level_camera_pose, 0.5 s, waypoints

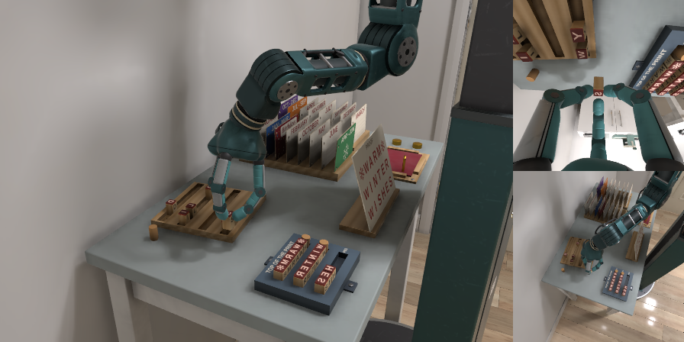R -55 391 671, -17 91 -37, 61 -20 -77, 16, tips 0 -18 151, 15 9 151, -13 7 150. Base. Camera 472, -1 43 90, 100 1 0
R486598418483591463561480423016t500500500i500500500m500500500 B500500500

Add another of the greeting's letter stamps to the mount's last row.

R514598398481591462557479420013t500502499i498499499
